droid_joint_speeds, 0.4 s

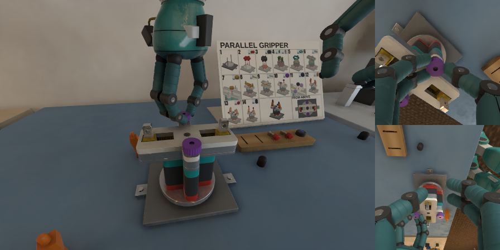R joints 69 95 -48 128 -66 76 46, 344 -250 223, 0 31 -95, -100 -8 -2, 24, tips 0 -21 145, 12 20 147, -12 20 147. L joints 95 27 -70 93 -93 93 35, 416 -45 147, 0 -1 -100, 63 -77 1, 15, tips 0 16 145, 12 -16 146, -12 -16 146. Torso joints 473. Base. Head -9 30. Camera 197 -15 249, 85 -14 -51, -16 -99 0

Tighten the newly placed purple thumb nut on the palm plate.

[0.00, 0.00, 0.00, 0.00, 0.00, 0.00, 0.00, 0.81, 0.000, 0.000, 0.000, 0.000, 0.000, 0.000, 0.000, 0.000, 0.000, 0.03, 0.01, -0.04, 0.02, 0.02, -0.04, -2.01, 1.00, 0.000, 0.000, 0.000, 0.000, 0.000, 0.000, 0.000, 0.000, 0.000, 0.000, 0.000, 0.000, 0.000, 0.00, 0.00]
